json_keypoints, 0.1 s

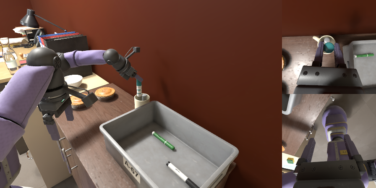R 324 52 243, 0 0 -100, 0 -100 0, 68. L 483 458 206, 58 42 -70, 59 -81 1, 24. Camera 571 -279 542, -9 86 -50, 99 10 -1
{"right": {"points": [324.2, 52.6, 363.1, 323.7, 96.4, 243.0, 323.7, 8.4, 243.2]}, "left": {"points": [413.6, 408.2, 290.6, 495.7, 440.6, 206.5, 470.0, 475.8, 206.3]}}

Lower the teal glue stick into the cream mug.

{"right": {"points": [324.3, 52.8, 363.0, 323.8, 96.5, 242.9, 323.9, 8.5, 243.1]}, "left": {"points": [415.0, 407.8, 255.9, 494.6, 442.6, 171.0, 472.4, 473.1, 171.1]}}
